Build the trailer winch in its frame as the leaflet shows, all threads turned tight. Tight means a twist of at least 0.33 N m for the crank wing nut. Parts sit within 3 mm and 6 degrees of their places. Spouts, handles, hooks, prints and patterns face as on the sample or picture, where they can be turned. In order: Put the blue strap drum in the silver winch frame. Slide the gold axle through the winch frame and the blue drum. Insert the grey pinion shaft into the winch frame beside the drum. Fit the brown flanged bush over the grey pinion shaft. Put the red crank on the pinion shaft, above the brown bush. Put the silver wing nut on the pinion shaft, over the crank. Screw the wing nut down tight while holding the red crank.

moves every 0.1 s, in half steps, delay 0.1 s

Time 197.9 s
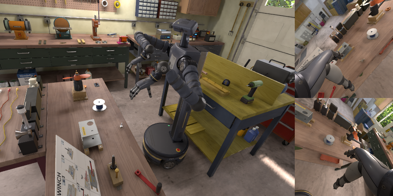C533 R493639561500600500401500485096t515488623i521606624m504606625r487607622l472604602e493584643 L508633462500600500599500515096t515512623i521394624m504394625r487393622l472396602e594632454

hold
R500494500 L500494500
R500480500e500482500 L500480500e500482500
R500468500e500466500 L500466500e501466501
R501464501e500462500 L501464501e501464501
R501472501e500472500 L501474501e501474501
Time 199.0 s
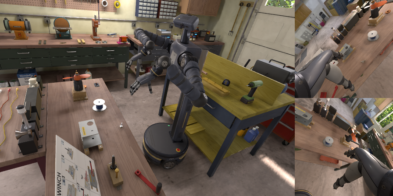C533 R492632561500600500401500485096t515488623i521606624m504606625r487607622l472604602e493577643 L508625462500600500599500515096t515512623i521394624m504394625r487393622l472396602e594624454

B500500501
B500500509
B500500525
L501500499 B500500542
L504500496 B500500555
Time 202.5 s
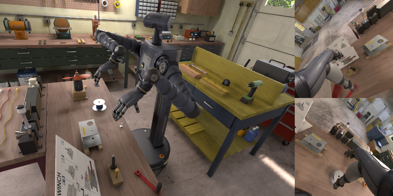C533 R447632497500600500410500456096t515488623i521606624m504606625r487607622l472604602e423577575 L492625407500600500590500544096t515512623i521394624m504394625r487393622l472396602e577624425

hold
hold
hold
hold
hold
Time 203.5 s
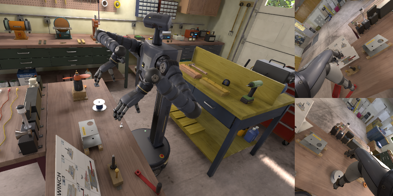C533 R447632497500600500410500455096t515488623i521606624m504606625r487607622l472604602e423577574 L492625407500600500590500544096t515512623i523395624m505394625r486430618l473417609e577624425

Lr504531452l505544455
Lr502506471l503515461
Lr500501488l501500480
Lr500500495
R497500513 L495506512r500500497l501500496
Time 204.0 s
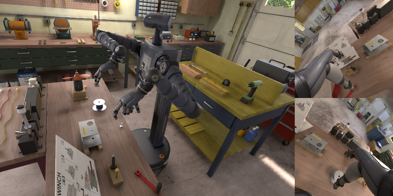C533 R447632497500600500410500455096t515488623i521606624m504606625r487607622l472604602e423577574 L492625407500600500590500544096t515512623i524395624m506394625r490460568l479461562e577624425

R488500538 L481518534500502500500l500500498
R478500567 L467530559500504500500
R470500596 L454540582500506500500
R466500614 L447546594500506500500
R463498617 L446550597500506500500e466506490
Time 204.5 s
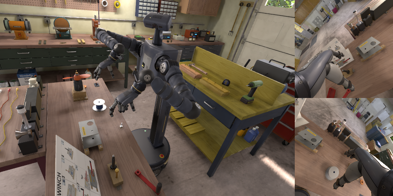C533 R441632517500600500410500456096t515488623i521606624m504606625r487607622l472604602e419578596 L482634423501600500591499541096t515512623i524395624m506394625r490460566l479461560e574624424

R464498615 L446552597501506502500e442530496
R466500614 L444552598501508502500e426556504
R466500614 L444552598500508500500
R465500612 L445552600500506500500
R472500582 L456542581500506500500
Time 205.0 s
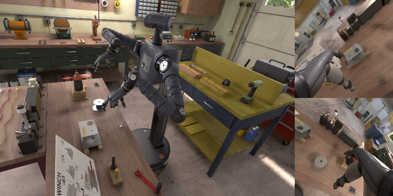C533 R431631548500600500411500455096t515488623i521606624m504606625r487607622l472604602e426584636 L467648450500600500594500535096t515512623i524395624m506394625r490460566l479461560e554637426

R487500536 L479520542
L496506506
hold
hold
R499500503
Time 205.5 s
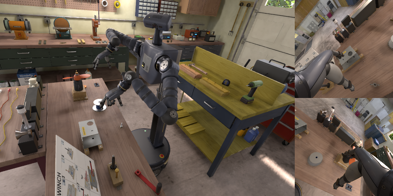C533 R430631552500600500411500455096t515488623i521606624m504606625r487607622l472604602e429585642 L465651455500600500594500534096t515512623i524395624m506394625r490460566l479461560e549641428

hold
L500498504
hold
hold
hold
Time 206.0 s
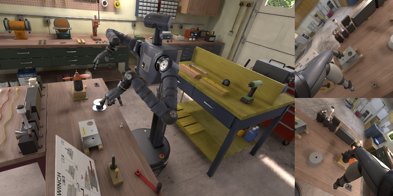C533 R430632552500600500410500455096t515488623i521606624m504606625r487607622l472604602e429585642 L465651455500600500594500534096t515512623i524395624m506394625r490460566l479461560e549641428

hold
L490500516t500497501i500506501m500503500
L483500529500502500500t500495501i500508501m500505500
L480500535i500507501m500505500
L477502539500502500500t500494501i500505500m500505500
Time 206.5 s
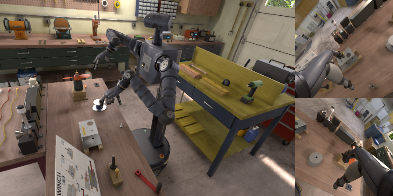C533 R430632552500600500410500456096t515488623i521606624m504606625r487607622l472604602e429585642 L462651460500600500594500533093t515508624i524402625m506398625r490460566l479461560e543643430

L478502540t500494500i500505500m500505500
L480500539500502500500t500494500m500505500
L478500540501504502500t500496500i500504500m500505500
L477500539t500495500i500505500m500505500
L477502539500502500500t500495500m500505500
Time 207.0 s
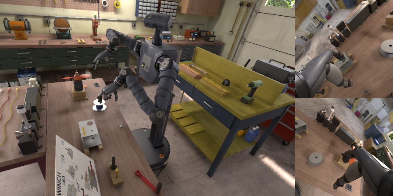C533 R430632552500600500410500456096t515488623i521606624m504606625r487607622l472604602e429585642 L455651471500600500595500531078t515500624i524409626m506406625r490460566l479461560e530647435

L479502538500502500500t500495500i500504500m500505500
L478500540500502500500t500495500i500505500m501505500
L478500540500504500500t500495500m501505500
L477500539t500495500i500505500m500505500
L479502538500502500500t500496500i500505500m500505500
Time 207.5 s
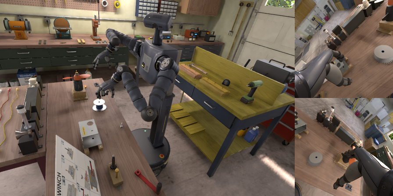C533 R429632552500600500410500456096t515488623i521606624m504606625r487607622l472604602e429585642 L449652482500600500596500528062t515492624i524416625m507414625r490460566l479461560e519649441

L480500539500502500500t500496500i500505500m500505500
L480502539t500496500i500505500m500505500
L478502540500502500500t500496500i500505500m500505500
L477500539500504500500t500496500i500505500m500505500
L479500538t500496500i500505500m500505500
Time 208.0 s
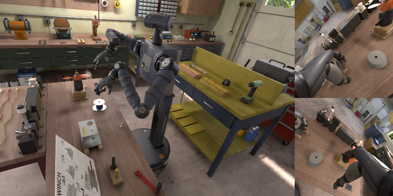C533 R429632552500600500410500456096t515488623i521606624m504606625r487607622l472604602e429585642 L443652493500600500597500526049t515486624i524424626m506421625r490460566l479461560e509649448

L479500538501502502500t500496500i500505500m500505500
L478500540501502502500t500496500i500505500m500505500
L478502540500502500500t500496500i500506500m500505500
L480502539500504500500t500496500i500506500m500505500
L479500538t500496500i500506500m500505500e471492522
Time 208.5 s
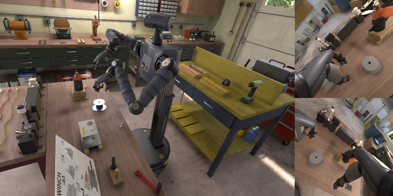C533 R429632552500600500410500456096t515488623i521606624m504606625r487607622l472604602e429585642 L437652504500600500597500524035t515481624i524433626m506429625r490460566l479461560e501649456

L477500539500502500500t500495500i500506500m500505500e469482514
L478500540500502500500t500495500i500506500m500505500e469474509
L478500540t500495500i500506500m500505500e470470506
L479502538500502500500t500495500i500506500m500505500e471468504
L479500538500504500500t500495500i500506500m500505500e470468506
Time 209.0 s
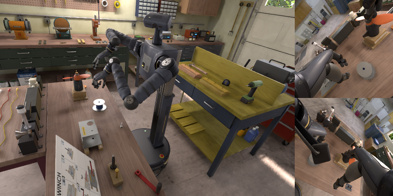C533 R429632552500600500410500456096t515488623i521606624m504606625r487607622l472604602e429585642 L431653515500600500598500522020t515474625i524442626m506437625r490460566l479461560e492642459

L481504537t500495500i500506500m500505500e471468506
L487520527501502502500t499495500i500506500m500505500e485476497
L491536513t499495500m500505500e499488489
L497546504t500495500m500505500e509504491
L500548500t500494500m500505500e515516495
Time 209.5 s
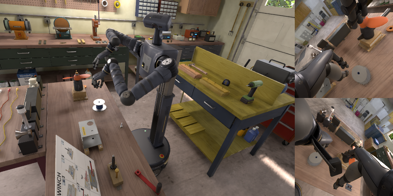C533 R429632552500600500410500455096t515488623i521606624m504606625r487607622l472604602e429585642 L427659521499600500598501520005t515466625i524449626m506445626r490460566l479461560e489637458

L502550499t500494500m500505500
L500550500t500494500
L500548500t500494500
L500548500t500495499i499503499m500503499
L502550499t501489496i498506498m499506497r500500498l500500498
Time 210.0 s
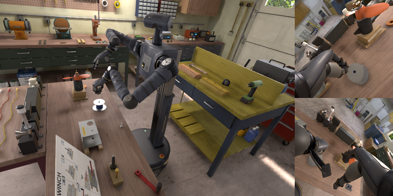C533 R429632552500600500410500455096t515488623i521606624m504606625r487607622l472604602e429585642 L428673520500600500598500520000t515459625i524449626m506449626r490460566l479461560e493643458

L500548500r500500497l501500497
L500550500t501495498i499503499m500503499r500500497
L499550498t500498499i500501499m500501499r500500497l501500497e513514498
L502548499
L500546500m500501499r500499499l500499499
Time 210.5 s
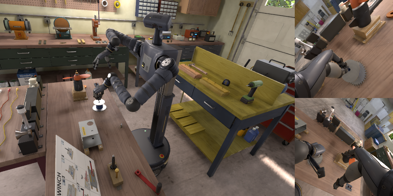C533 R429632552500600500410500455096t515488623i521606624m504606625r487607622l472604602e429585642 L427687520499600500598501520000t514460624i523452625m506450625r490460562l479461556e497648458

L501544502t501495499
L502538499
L501542497t504483494i499504498m499507497
Lt505475488i497509495m499512493r499499498l500500499
Lt506471486i497511494m499514492l500500498
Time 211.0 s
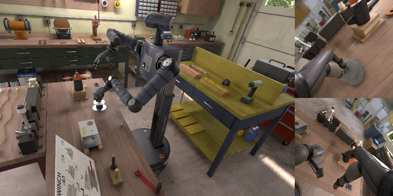C533 R431631553499600500410499455096t515488623i521606624m504606625r487607622l472604602e429585642 L428689521498600500598502520000t512458623i522455624m504451625r490459561l479460555e498650459

Lt507468483i496512494m500515491r500500497
R487502500 L495538491t508470485i499510495r500500498
R468502507 L497528490t506487495i503496501m502501498r500500501
R445502519 L496518493t503526505i504463506m502467505r500500502l501501504
R423504539501502497500 L495506494t500553501i503448503m501448502r500501507l500501504
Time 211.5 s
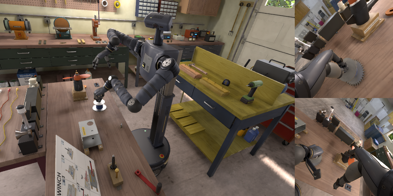C533 R425631555500600500410500456096t515488623i521606624m504606625r487607622l472604602e432587646 L428689521499600500598501520000t513457623i522451625m506446625r490459560l479460554e498650459

R415504559 L497496495t501558499i502447501m500451502
R424504577500502500500 L501492497t503551491i501456492m499463497l500500502
R438504590 L499484498t502519495i499483495m499476494l500500502e494488496
R447504599 L500484500t501502499i499495498m500493497
R451504601 Lt500494502m500501500
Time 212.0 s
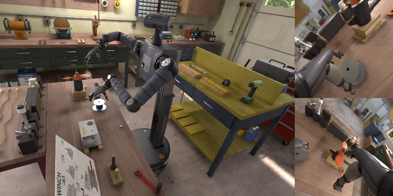C533 R406633576501600500410501457096t515488623i521606624m504606625r487607622l472604602e449594665 L427686520499600500598501520096t515518621i524392623m506388623r490460566l478461559e497648458

R451506599 Lt500495502m500505502
R450506595 L500500500l501500500
R454504586 Lm500502501
R464504574
R474504554
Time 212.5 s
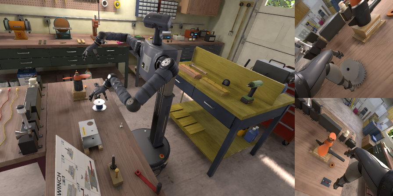C533 R393634601501600500410501457096t515488623i521606624m504606625r487607622l472604602e464598674 L427686520499600500598501520096t515513623i523394624m506393626r490460566l479461559e497648458

R483502533
R492500515
hold
hold
hold
hold
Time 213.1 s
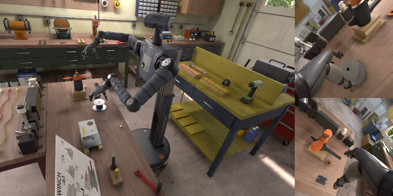C533 R391634605500600500410501457096t515488623i521606624m504606625r487607622l472604602e466598675 L427686520499600500598501520096t515513623i523394624m506394626r490460566l479461559e497648458

hold
L501502497
R500500500
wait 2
L500516500502502499500t500495502i500510502m500505500
L500534500
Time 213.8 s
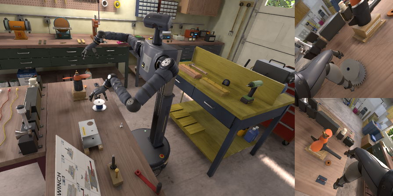C533 R391634605500600500410501457096t515488623i521606624m504606625r487607622l472604602e466598675 L427687520499600500598501520096t515513623i523394624m506394626r490460566l479461559e498648458

L499538498i500508501
L500532500t500494501i500504500m500504500
L500518500t500495500i500504500m500504500
Lt500496500i500504500m500504500
Lt500497500i500499500m500504500
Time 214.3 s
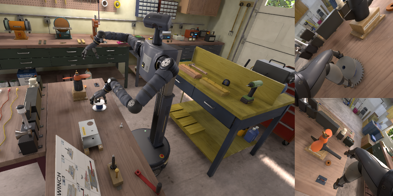C533 R391634605500600500410501457096t515488623i521606624m504606625r487607622l472604602e466598675 L427694520500600501598500520085t515504625i523406625m506401626r490460566l479461559e500651459

L502500499t499496500m500504500
Lt499500500m500504500
Lm500505500
Lt500502500m501505500
Lm501505500
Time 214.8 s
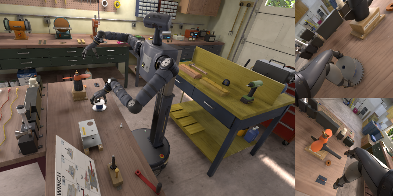C533 R391634606500600500410501457096t515488623i521606624m504606625r487607622l472604602e466598675 L428694520500600501598500520082t515503625i524404625m506408626r490460566l479461559e500651459

Lm500505500
Lm500505500
Lm500505500
Lt500493501i500504500m500503499
Lt501478501i500511501m500509498r500500497l500500498
Lt501464499i499517501m499515497
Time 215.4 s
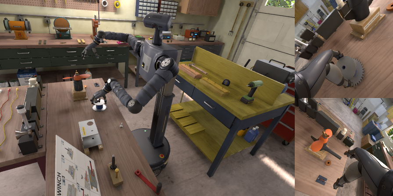C533 R391634605501600500410501457096t515488623i521606624m504606625r487607622l472604602e466598675 L428695520500600501598500520075t515501625i524407625m506415625r490460565l479461559e500651459

Lt501463498i499517501m499517497r500500497l501500497
Lt501464496i498520500m500519496r500500497
Lr500500497l501499498
Lr500500497l500500498
L500496500m500516497r500500497l500500498
hold
Li498517500r500499497l500499498
hold
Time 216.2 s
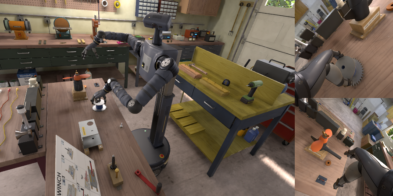C533 R391634605501600500410501457096t515488623i521606624m504606625r487607622l472604602e466598675 L427695520500600501598500520069t516497625i524409625m506418624r490460559l479460553e500651459

L500494500
L500492500r500499499l500499499
hold
hold
Lt500465496r499499499l500499499
